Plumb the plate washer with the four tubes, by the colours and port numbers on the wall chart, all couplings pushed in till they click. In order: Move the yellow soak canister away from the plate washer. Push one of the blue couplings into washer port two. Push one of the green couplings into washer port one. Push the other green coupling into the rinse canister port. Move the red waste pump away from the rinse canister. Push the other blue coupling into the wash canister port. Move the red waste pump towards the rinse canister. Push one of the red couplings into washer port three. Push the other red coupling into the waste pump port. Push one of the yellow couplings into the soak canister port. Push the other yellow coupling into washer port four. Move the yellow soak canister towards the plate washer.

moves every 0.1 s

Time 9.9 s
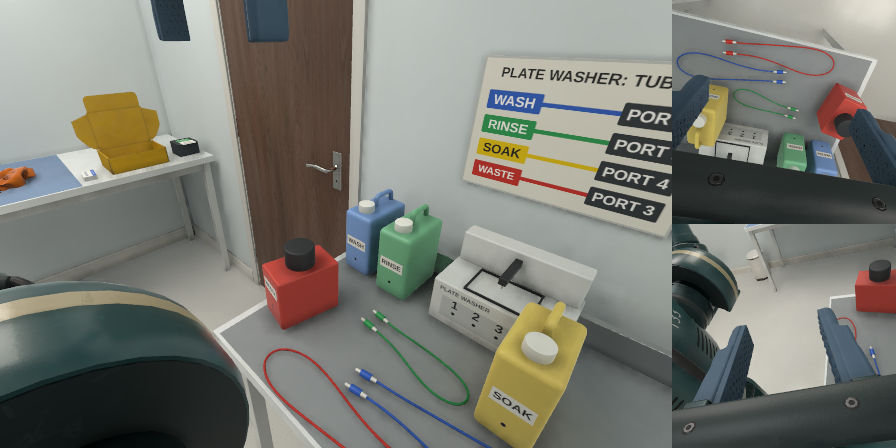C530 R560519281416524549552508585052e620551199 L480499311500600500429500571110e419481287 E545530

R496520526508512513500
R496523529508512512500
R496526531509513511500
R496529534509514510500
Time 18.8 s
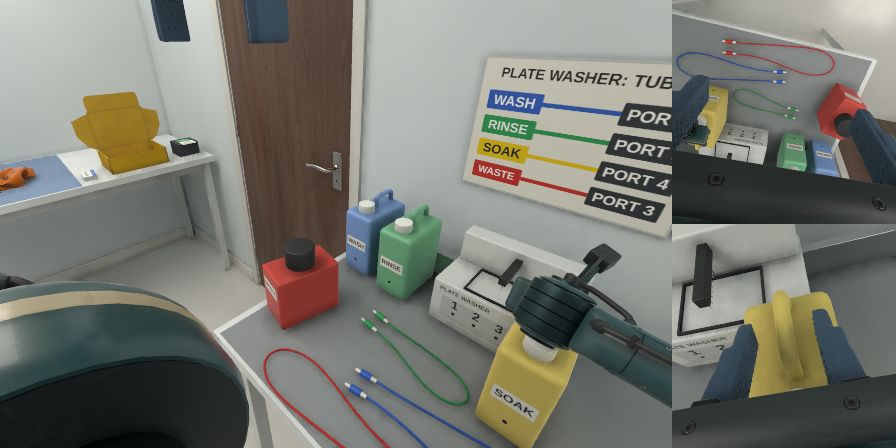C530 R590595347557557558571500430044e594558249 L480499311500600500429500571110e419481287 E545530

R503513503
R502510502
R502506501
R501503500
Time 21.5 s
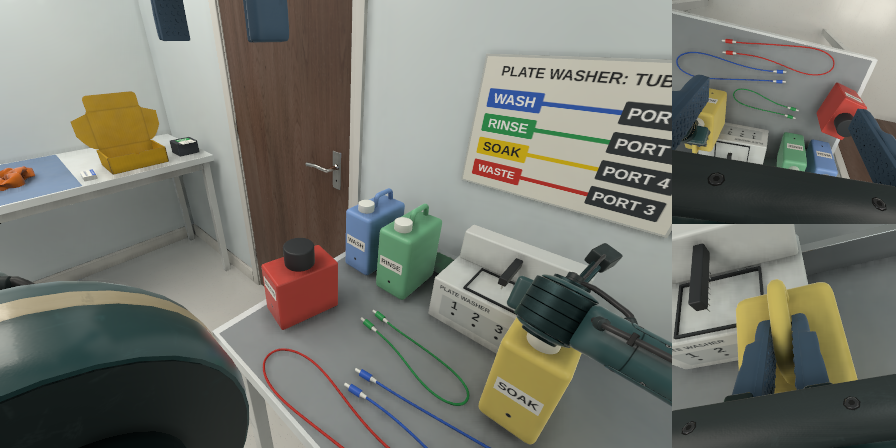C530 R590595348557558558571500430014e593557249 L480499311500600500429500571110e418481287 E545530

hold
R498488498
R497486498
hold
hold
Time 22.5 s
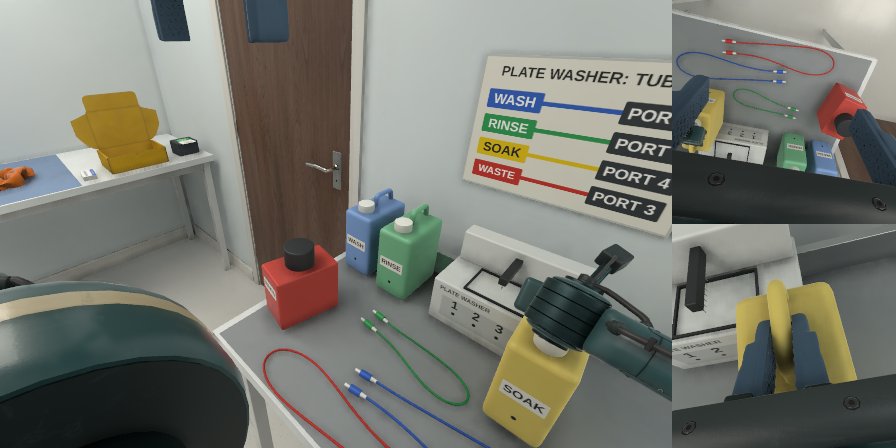C530 R592594345557558558572500430014e596557246 L480499311500600500429500571110e418481287 E545530

R519489477
R521489475
R523488474501501499500
R524488475
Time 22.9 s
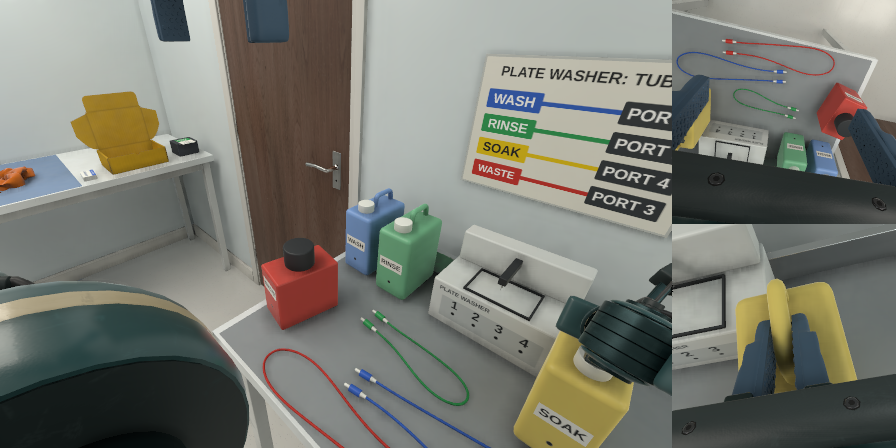C530 R600594336557559558571500430014e605557236 L480499311500600500429500571110e418481287 E545530

R526488478
R527489480
R525491482
R522494485
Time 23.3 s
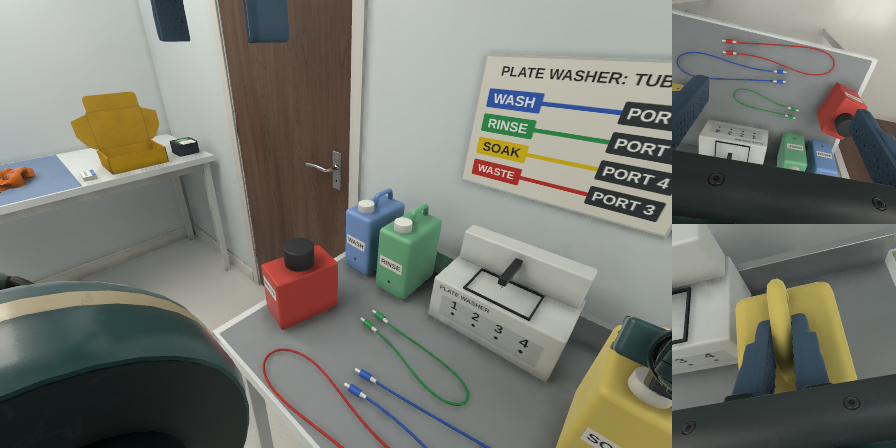C530 R614594326557558558571500430014e611557225 L480499311500600500429500571110e418481287 E545530

R516497489
R510499492
R504500495
R500499497
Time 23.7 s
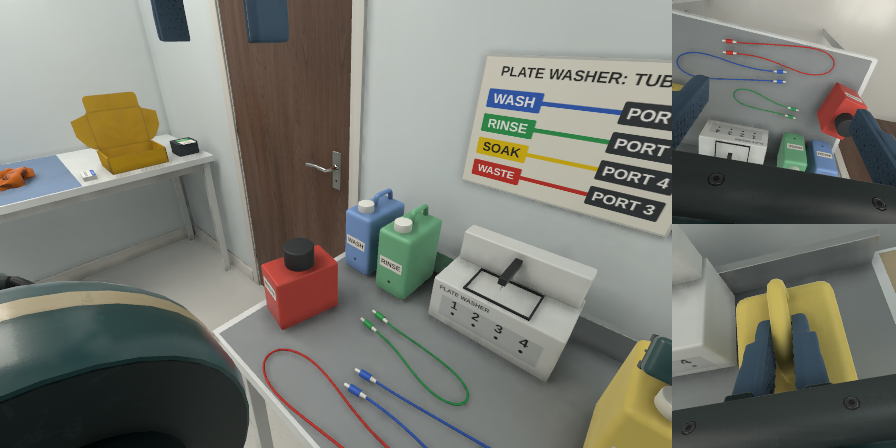C530 R620598323557558558571500430014e613558220 L480499311500600500429500571110e418481287 E545530

R498496499
R499500500501500499538
R498500500
hold
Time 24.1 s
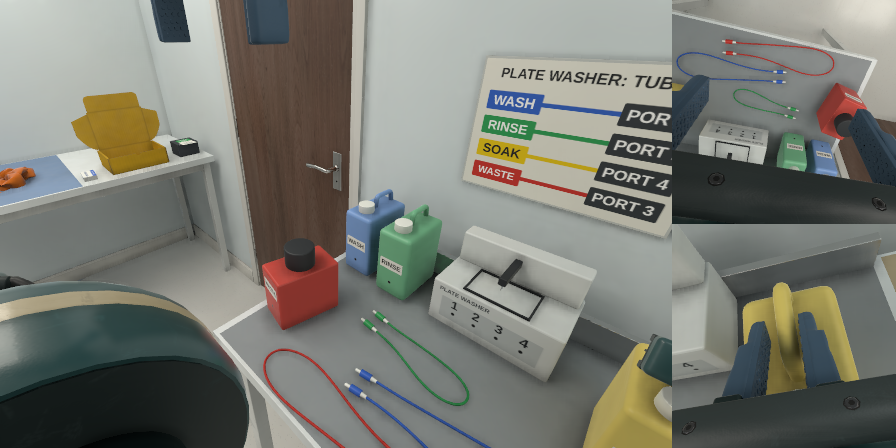C530 R621598324558556559571500430028e614559221 L480499311500600501429500571110e419481287 E545530

hold
hold
hold
R499500499
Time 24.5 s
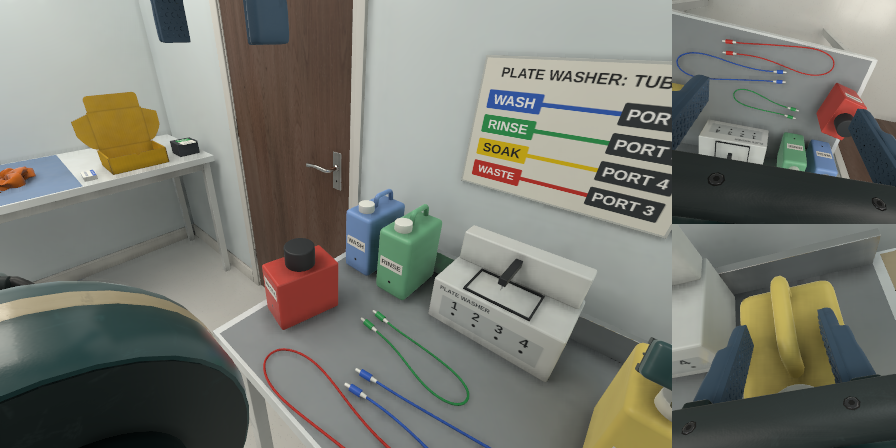C530 R620599323558557558571500430052e614559221 L480499311500600500429500571110e419481287 E545530

R497497497
R494492493
R489484488e504490495
R485478484e505485494
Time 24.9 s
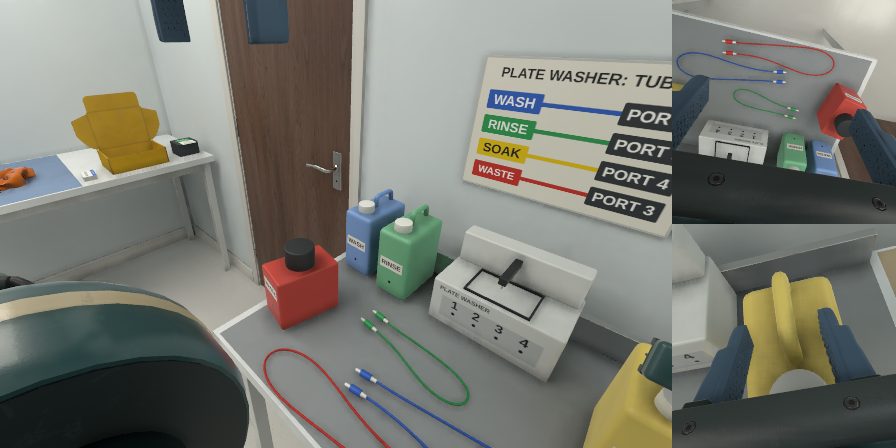C530 R617595320558557558571500430052e615557219 L480499311500600500429500571110e419481287 E545530

R483475482e505488492
R483476482e504490493
R487482487
R492489492
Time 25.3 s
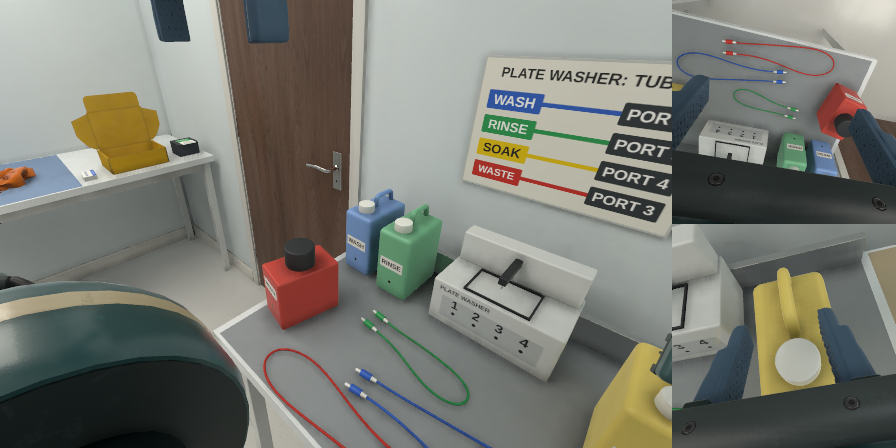C530 R610585313558557559571500430052e616552216 L480499311500600500429500571110e419481287 E545530

R497495496
hold
hold
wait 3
R500502501
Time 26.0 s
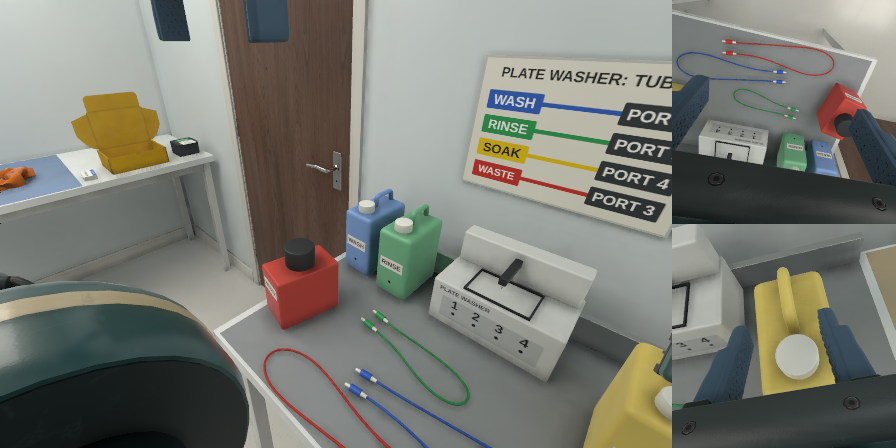C530 R610584312558557558571500430052e617552216 L480499311500600500429500571110e419481287 E545530

R500503501
hold
R500501500
hold
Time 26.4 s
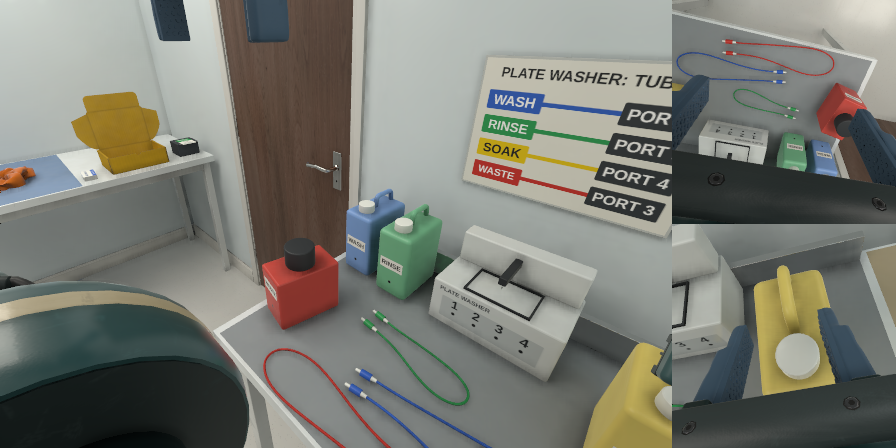C530 R610585313558557558571500430052e617552216 L480499311500600500429500571110e419481287 E545530

hold
E494503
E472512
E439525
E406538
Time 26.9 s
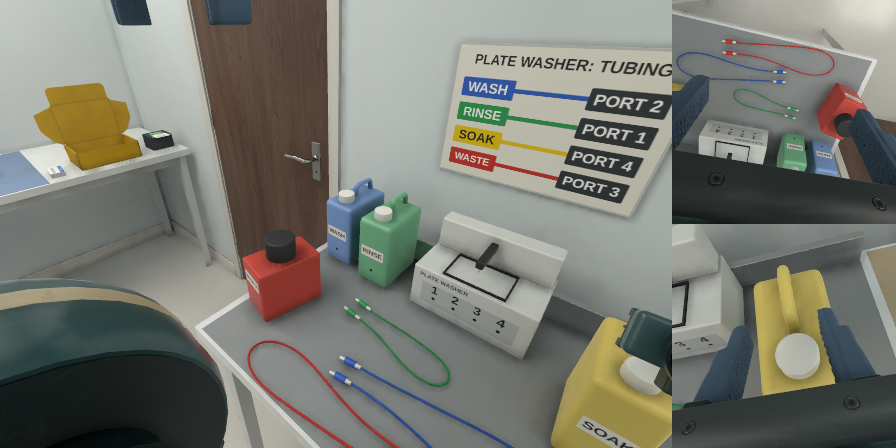C533 R600584324552557564578500437052e617551229 L472498309500600500422500563110e413480279 E539532

E383547
E376549
E387545
E415534
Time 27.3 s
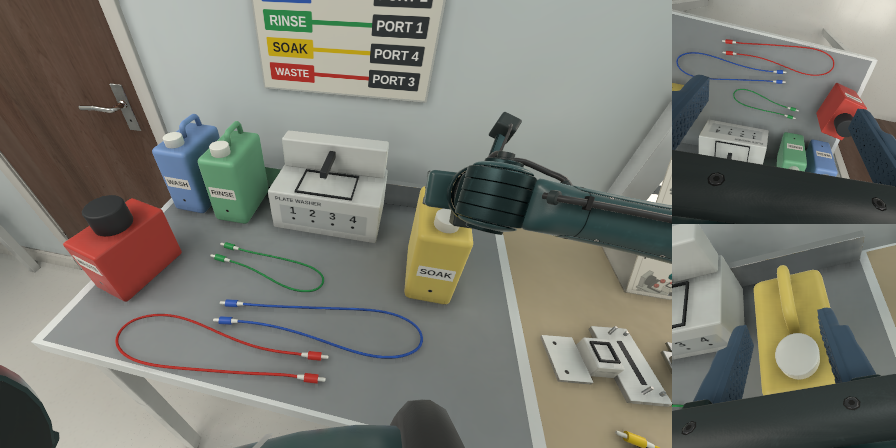C544 R542580363514557581599500483052e603547288 L436494288500600500401500517110e400476233 E510544

E450520
hold
hold
hold
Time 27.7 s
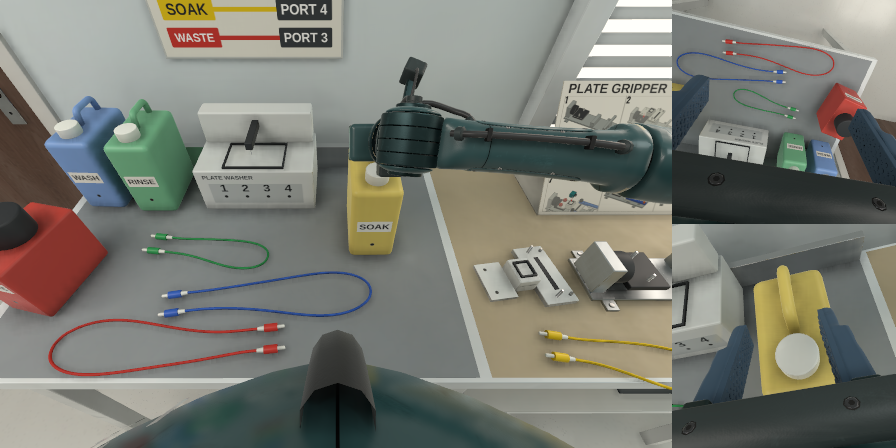C548 R518579369500557582600500500052e591546306 L428493277500600500400500500110e401475216 E500548

hold
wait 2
R505498498
R511496495500499500500
R520493490500497500500
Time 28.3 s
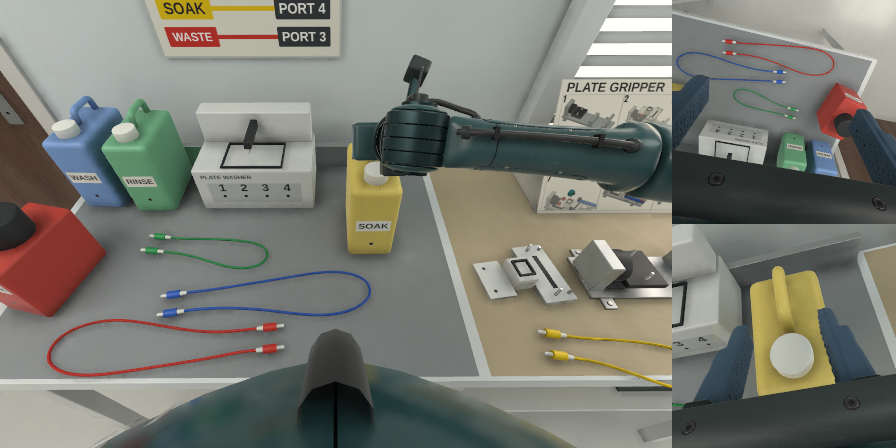C548 R520578368500557582600500501052e594545305 L427493277500600500400500500110e401475216 E500548

R529491486501497500500
R537490483501497500500
R541489480501497500500
R544490479501497500500
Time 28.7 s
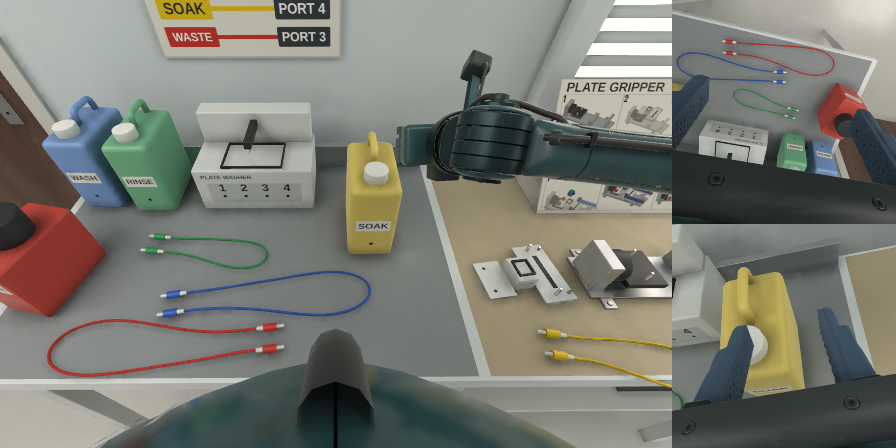C548 R535573361495556583600500506052e610543293 L427493277500600500400500500110e401475216 E500548

R545493479
R545496479500498500500
R544498479500498500500
R544500478501498500500
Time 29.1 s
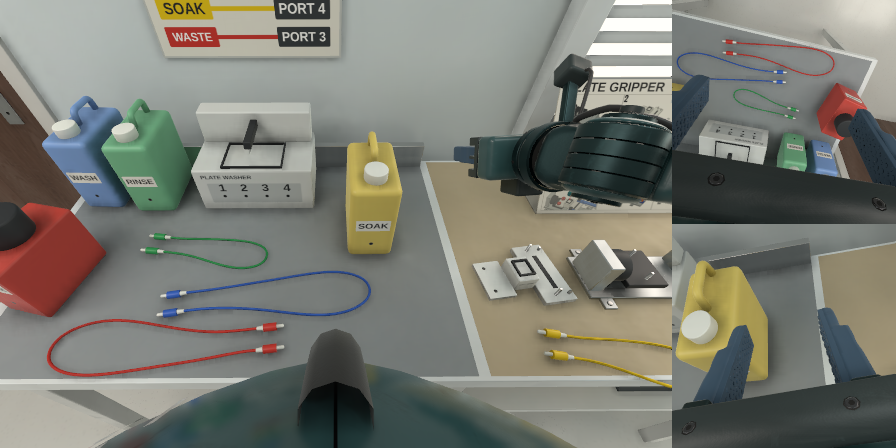C548 R555571351492555583600500509052e626541271 L427493277500600500400500500110e401475216 E500548

R545503478501498500500
R545506479500497500500
R543507479500497500500
R539507481501498501500
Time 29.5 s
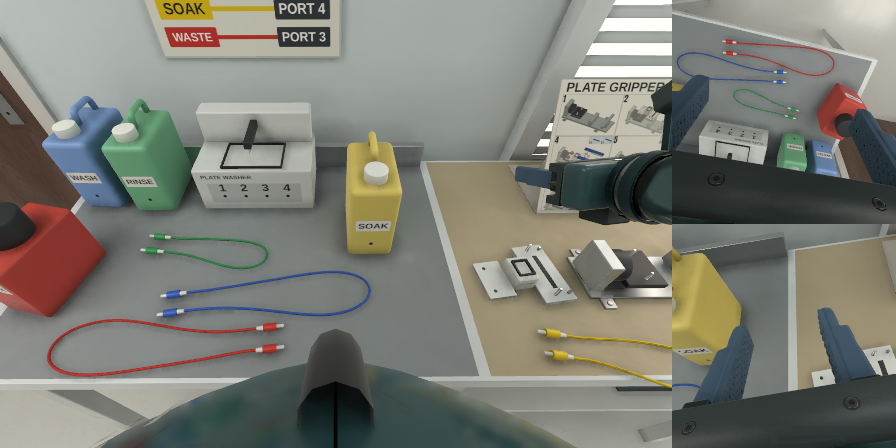C548 R572573343489554583599500513052e634538243 L427493277500600500400500500110e401475216 E500548

R533507484501498501500
R524506489501498500500
R515504493500498500500
R507502497500499500500
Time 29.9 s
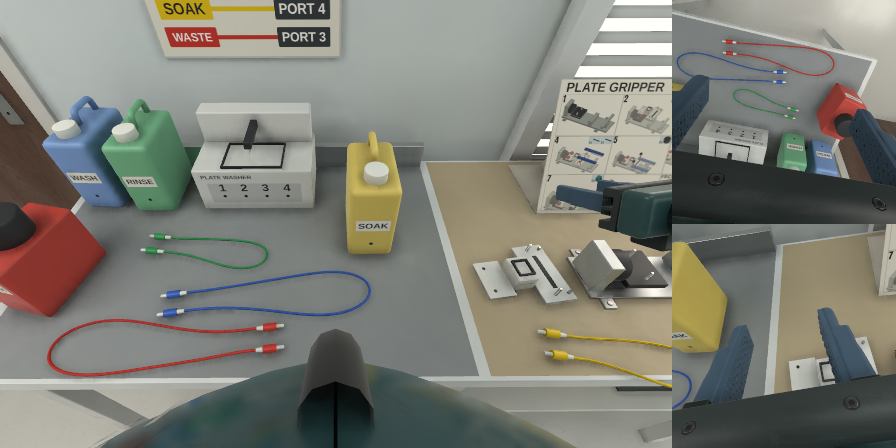C548 R585576336486553584599500517052e634535228 L427493277500600500400500500110e401475216 E500548

hold
R500501500
hold
hold
B500502500
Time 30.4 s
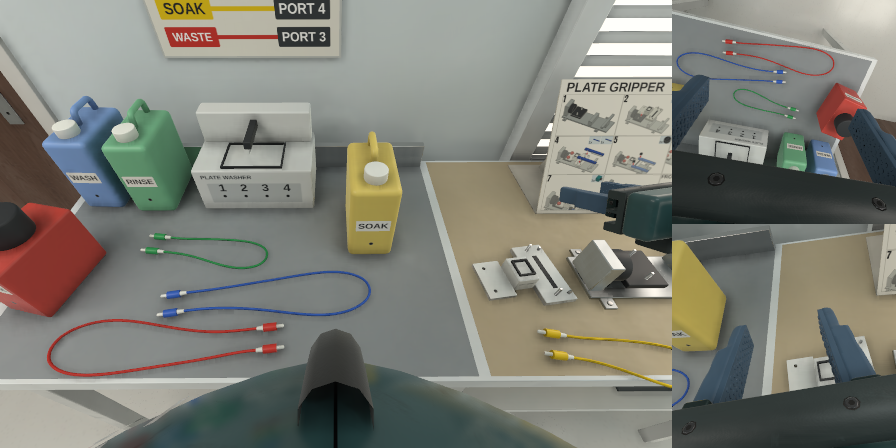C548 R586576336486553584599500517052e634535227 L427493277500600500400500500110e401475216 E500548

B501505500
B502509500
B503514500
B504518500
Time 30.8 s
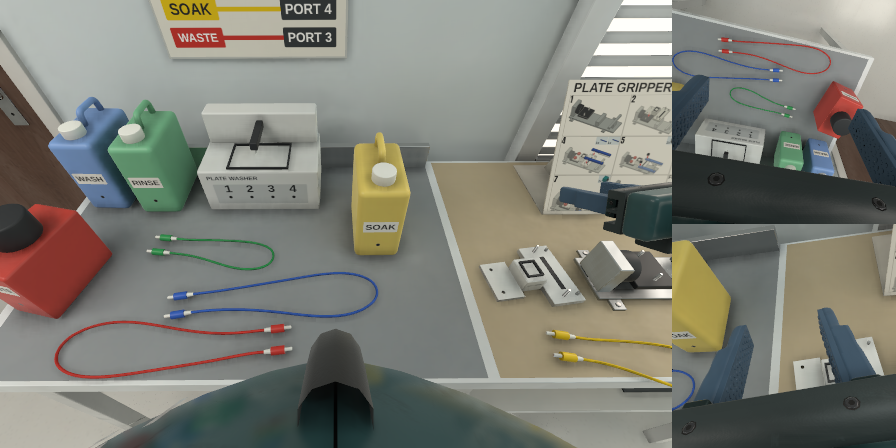C548 R586576336486553584599500517052e634535227 L427492277500600500400500500110e402475216 E500548

B505521501
B505523501
B505526501
B506529500
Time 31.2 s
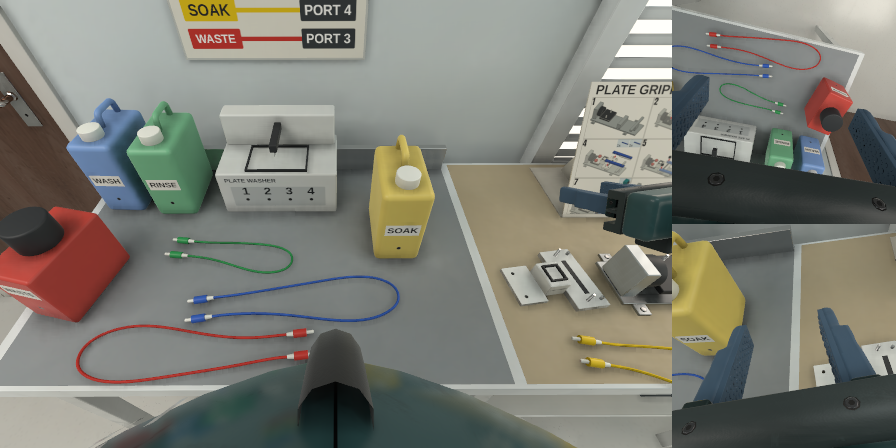C548 R586576336486553584599500517052e633535227 L427492277500600500400500500110e401475216 E500548

B507532500
B508534501
B508535501
B508536501
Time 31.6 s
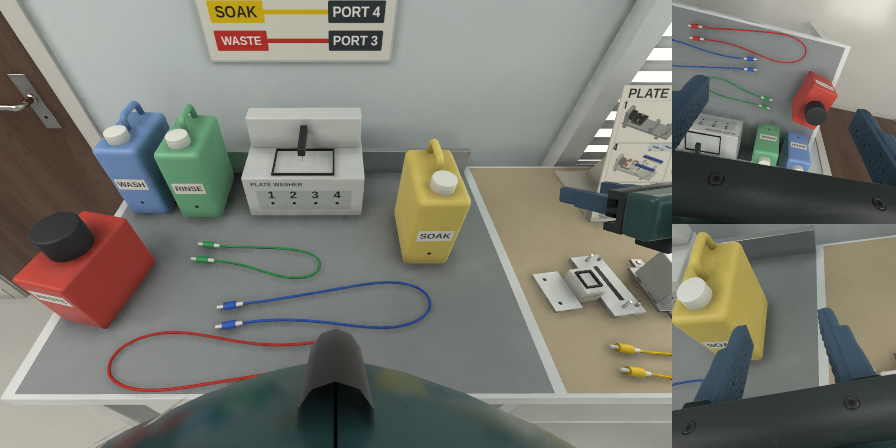C548 R586576336486553584599500517052e636535227 L427493277500600500400500500110e403475216 E500548

B508537500
B508538500
B508538501
B508538501
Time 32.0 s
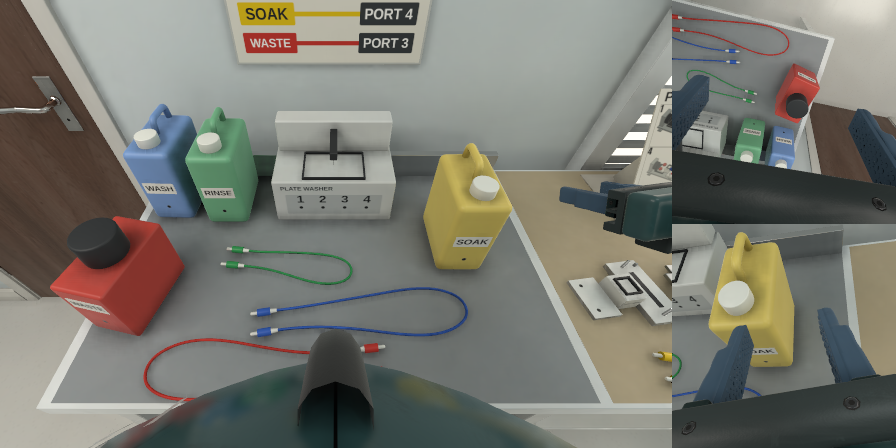C548 R586576336486553584599500517052e634535227 L427493277500600500400500500110e401475216 E500548

B508537501
B508536501
B507534501
B507532500
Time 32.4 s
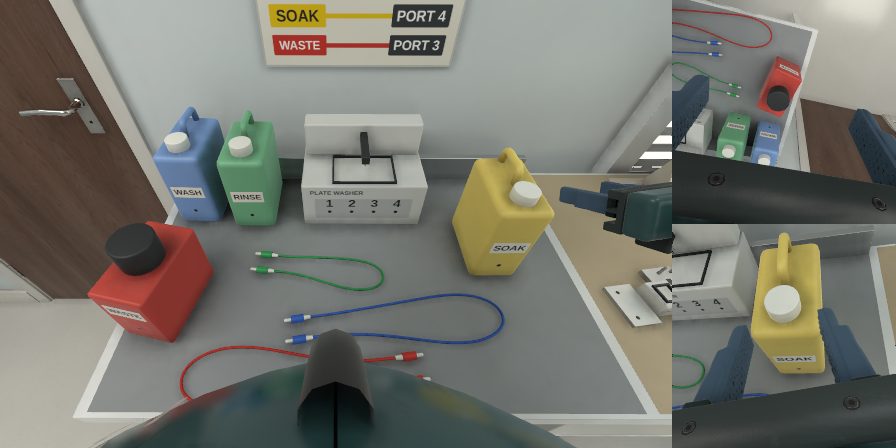C548 R586576336486553584599500517052e634535227 L427493277500600500400500500110e401475216 E500548

B506530500
B506528500
B505525501
B505522501
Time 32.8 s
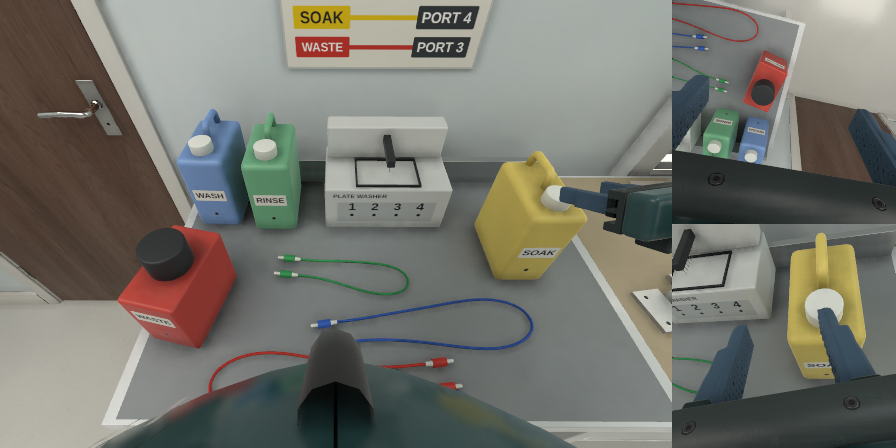C548 R586576336486553584599500517052e635535227 L427493277500600500400500500110e403475216 E500548

R501500500 B504519500
B503515500
B502511500
B502507500
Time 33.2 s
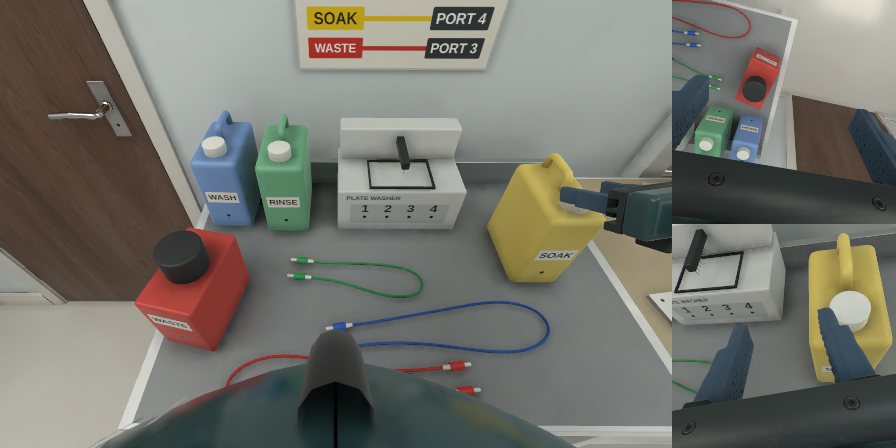C548 R586576336486553584599500517052e634535227 L427493277500600500400500500110e402475216 E500548

hold
hold
hold
hold
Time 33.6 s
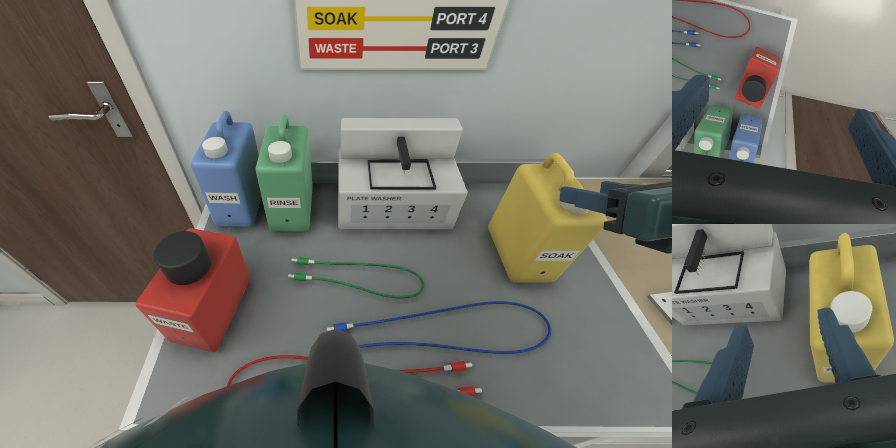C548 R586576336486553584599500517052e633535227 L427492277500600500400500500110e401475216 E500548

hold
hold
hold
R499501500501498501476
R498502499502496501500
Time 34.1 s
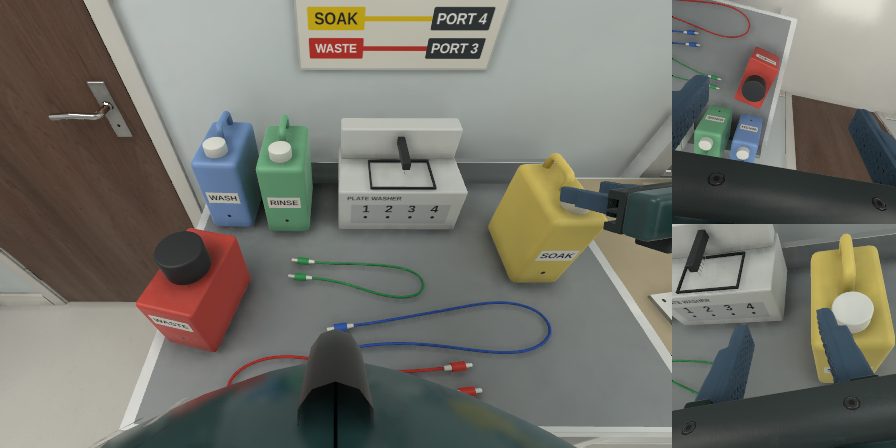C548 R586576336484552584598501518046e634535227 L427493277500600500400500500110e401475216 E500548

R495506498504493502500
R492510497506489503500
R489514495506486503500
R486518492506484503500
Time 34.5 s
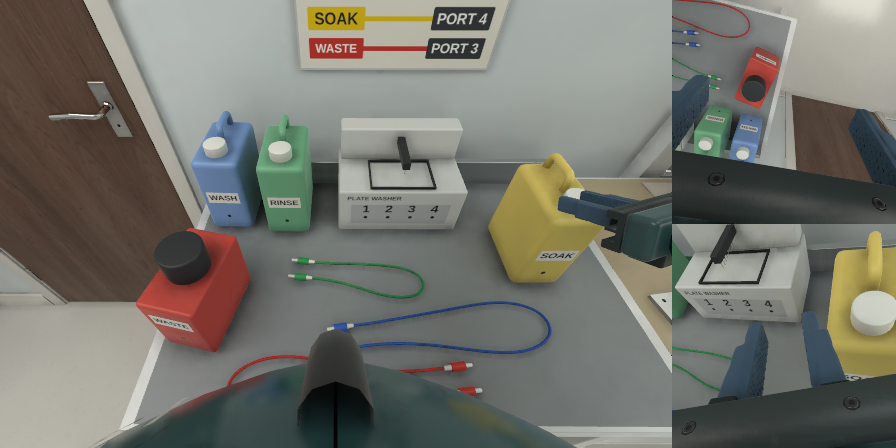C548 R582580334470545584594502533028e633534225 L427493277500600500400500500110e401475216 E500548

R483521491505483503500
R480522491504482502500
R479522492503482501500
R478521492503482500500
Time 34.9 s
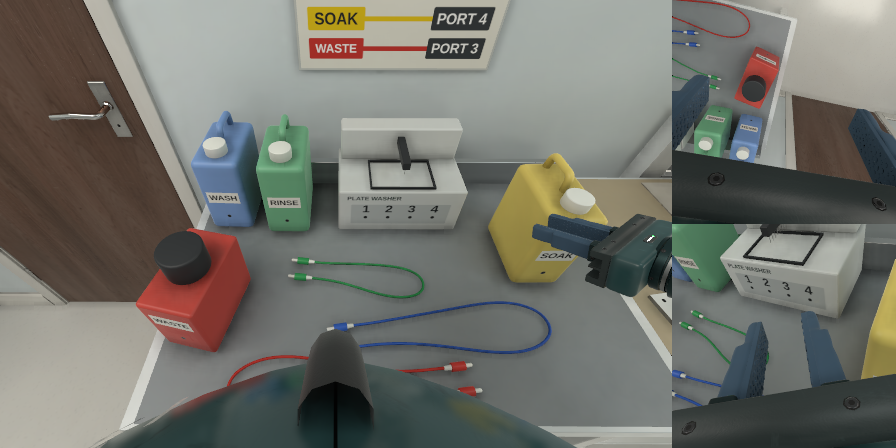C548 R574589331447539575582502557028e634533230 L427493277500600500400500500110e401475216 E500548

R476521492502482499500
R474519492501482499500
R473519492500482498500
R473519492500482497500
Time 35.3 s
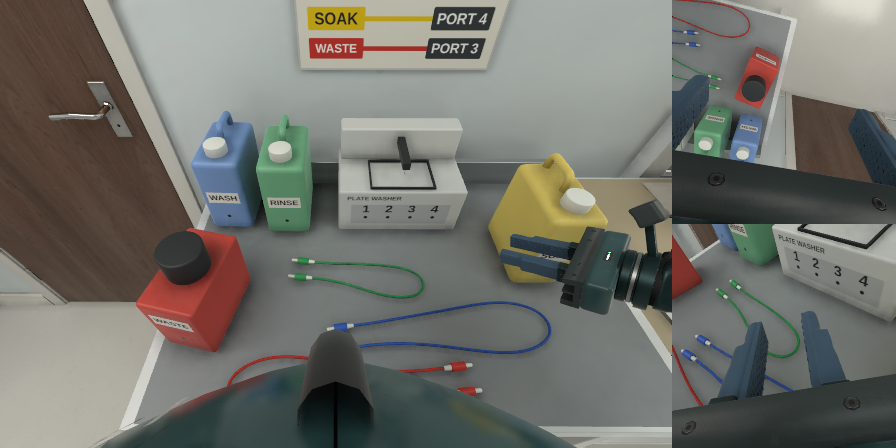C548 R565597328431538561566499575028e634538239 L427493277500600500400500500110e401475216 E500548

R473519492500482496500
R471518493500482496500
R469518493500482496500
R468519494500483495500
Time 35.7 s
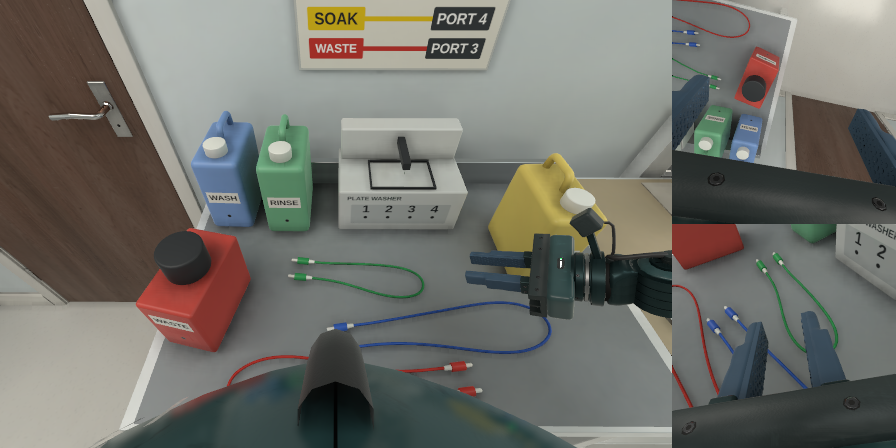C548 R552605325419542541543496590028e633548249 L427493277500600500400500500110e401475216 E500548

R467520494500483495500
R465520494499482495500
R463522494499483494500
R462523494499483494500
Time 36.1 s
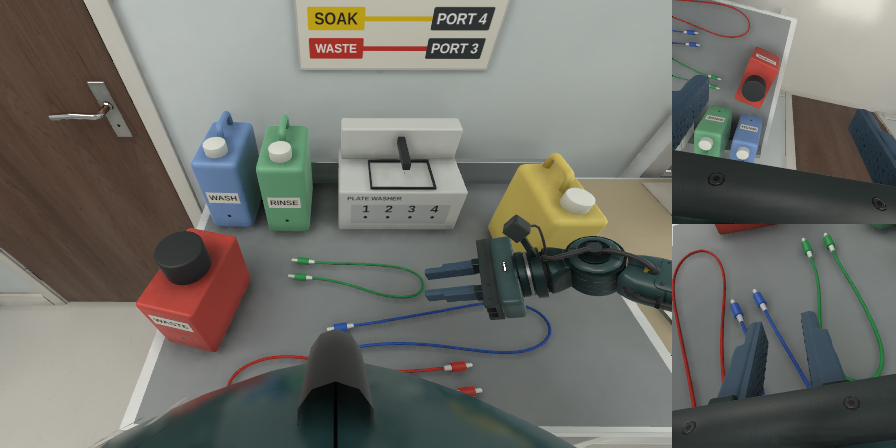C548 R534616322415550515514495599028e627558262 L427493277500600500400500500110e401475216 E500548

R461525494498483495500e476517540
R462526495498485495500
R467524495498487495500
R474521495498490497500
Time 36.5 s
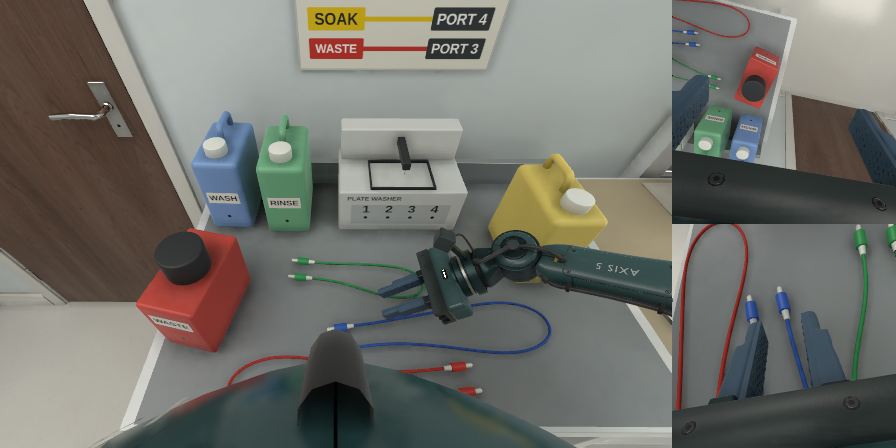C548 R518627319417556494491498600028e616565279 L427493277500600500400500500110e401475216 E500548

R484515497498494498500
R492508499499497499500
R497503500
hold
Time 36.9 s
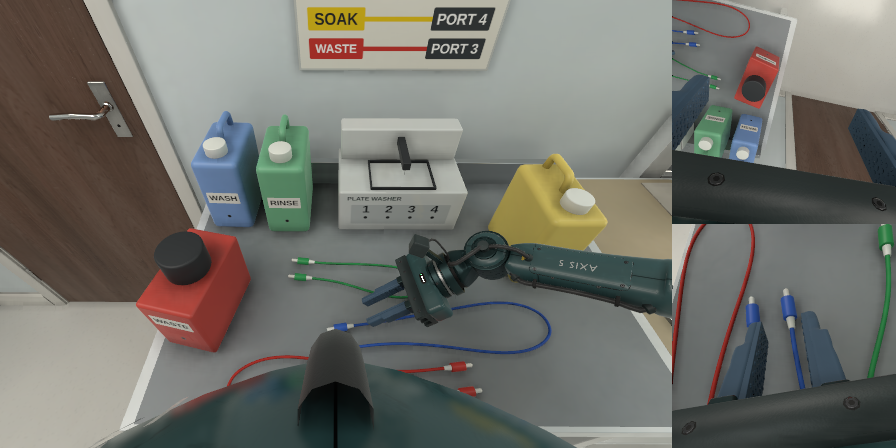C548 R513631319419557487484500599028e611568283 L427493277500600500400500500110e401475216 E500548

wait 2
R500500500
R497502499
R492506499
R485512499
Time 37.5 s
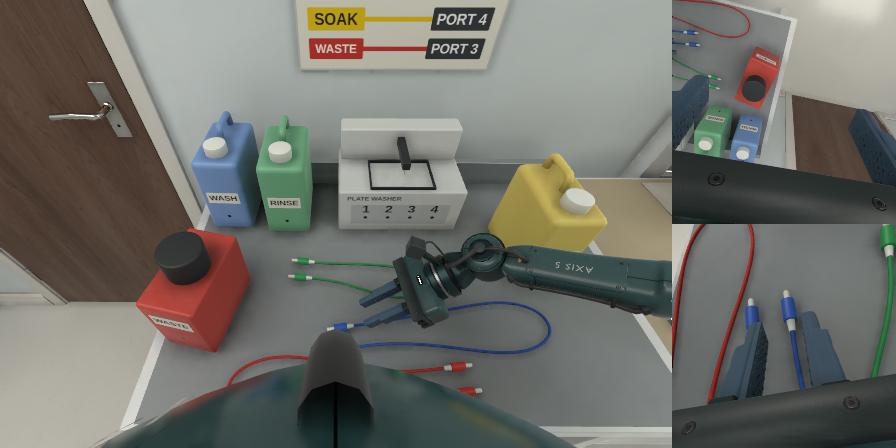C548 R512632318419557488485500599028e610569283 L427493277500600500400500500110e401475216 E500548

R478517498
R478519498
R482518498
R489514498
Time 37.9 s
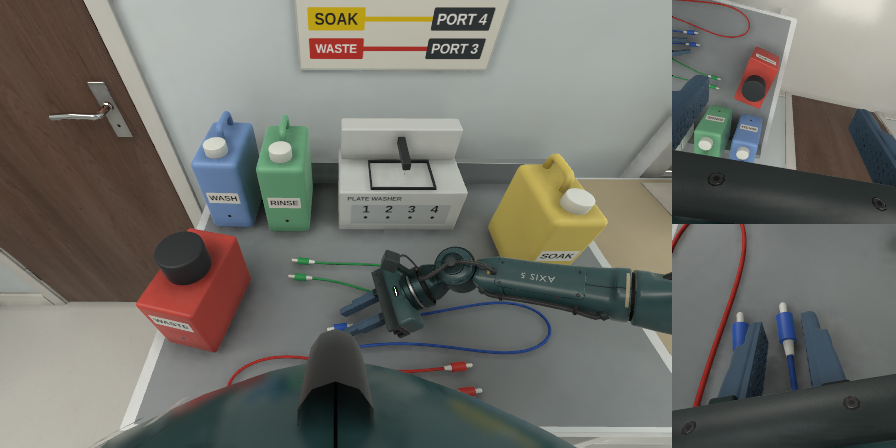C548 R504639318419557487485500599028e603575287 L427493277500600500400500500110e401475216 E500548

R494509499
R498505500
hold
hold
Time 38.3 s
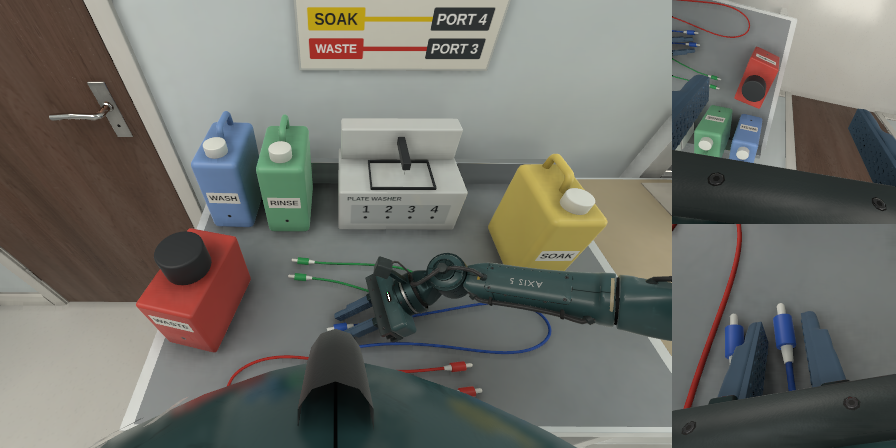C548 R501643317419557487485500599028e601577287 L427493277500600500400500500110e401475216 E500548

R500500500500500500472
hold
hold
hold
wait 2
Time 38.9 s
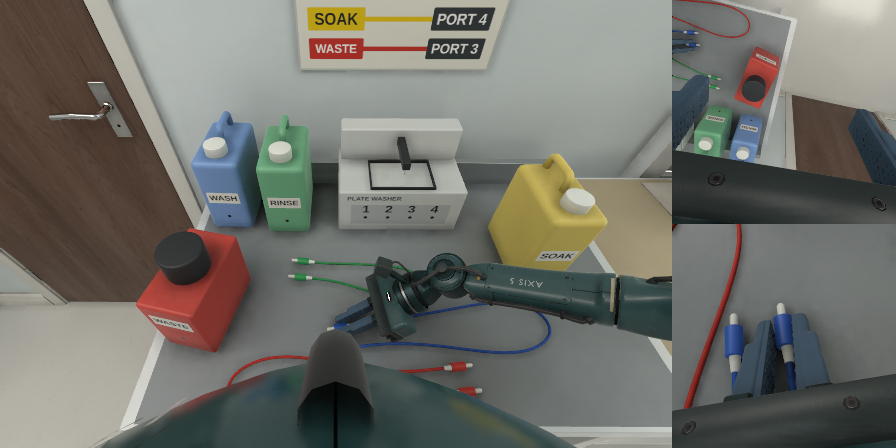C548 R501643317419557487485500599014e601577287 L427493277500600500400500500110e401475216 E500548

hold
hold
R500499500
R500495500
R500491501500501500500
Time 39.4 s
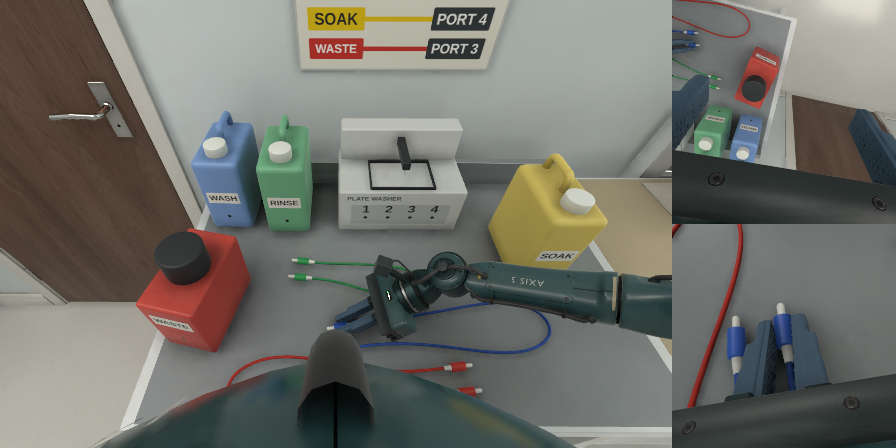C548 R501641317419557488485500599014e601576287 L427493277500600500400500500110e401475216 E500548

R500486502500504501500
R500482503500507503500
R500482506501511505500
R499485508501515507500
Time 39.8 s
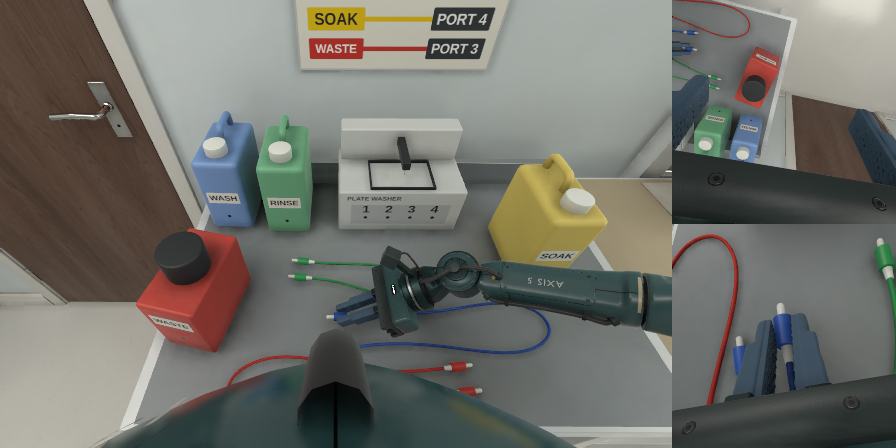C548 R501634319415553499498498600014e606574285 L427493277500600500400500500110e401475216 E500548

R499489509502517507500
R500491510502517507500
R501493512502518507500
R502495514503519506500
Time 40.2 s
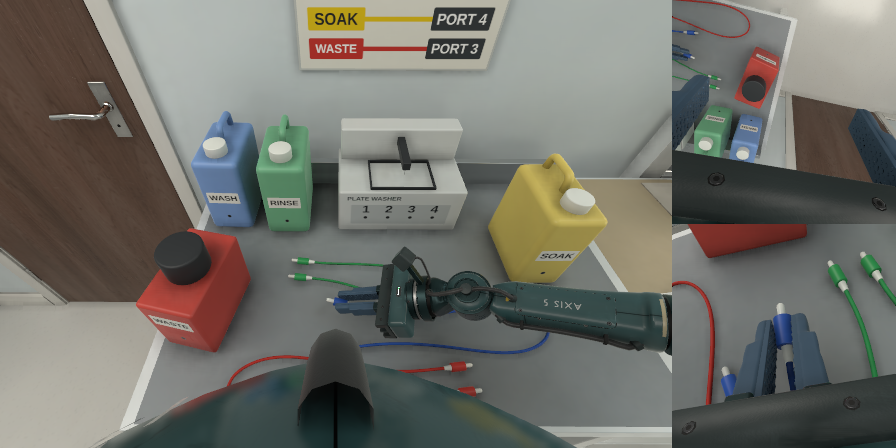C548 R501630324413543524525497597014e609575280 L427493277500600500400500500110e401475216 E500548

R505496516503519505500
R507496519502518505500
R510499521501519503500e500498503
R514501522500519502500e499496505
